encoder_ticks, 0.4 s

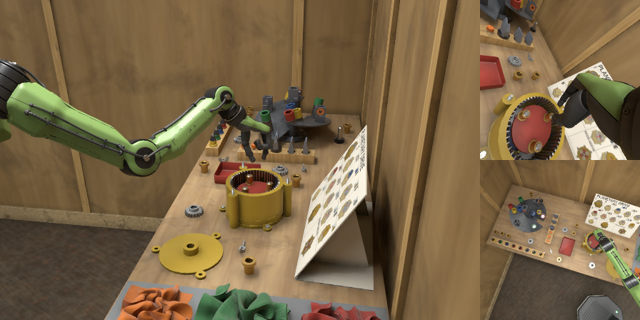R joints 41 26 71 -80 15, 639 -448 187, -7 -17 -98, 86 -50 2, 10, tips 15 29 124, 15 65 125, 7 43 74, -10 40 66. Torso joints 739. Base. Camera -404 -1138 782, 73 53 -44, 58 -82 -2
2511,2349,2857,1139,2218,10,15,29,124,15,65,125,7,43,74,-10,40,66,739,0,0,2048

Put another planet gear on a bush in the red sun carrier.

2513,2346,2851,1142,2216,9,15,29,124,15,64,125,7,43,73,-10,40,66,739,53,2,2092
